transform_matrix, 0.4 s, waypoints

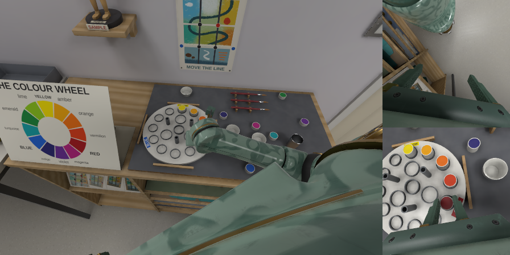R 377 -235 868, 42 -22 -88, -50 -87 -2, 30. L 223 276 706, 10 -2 -99, -16 99 -4, 110. Base. Head -30 55. Camera 107 -36 1427, 50 -29 -82, -50 -87 0
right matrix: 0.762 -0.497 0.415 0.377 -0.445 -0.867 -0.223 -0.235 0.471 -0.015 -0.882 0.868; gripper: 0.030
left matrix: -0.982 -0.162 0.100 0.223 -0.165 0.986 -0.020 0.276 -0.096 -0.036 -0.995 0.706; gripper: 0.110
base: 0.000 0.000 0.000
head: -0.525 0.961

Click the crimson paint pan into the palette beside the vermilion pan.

right matrix: 0.765 -0.497 0.411 0.377 -0.445 -0.868 -0.220 -0.235 0.466 -0.015 -0.885 0.856; gripper: 0.001
left matrix: -0.982 -0.162 0.100 0.223 -0.164 0.986 -0.020 0.275 -0.095 -0.036 -0.995 0.706
head: -0.509 0.961
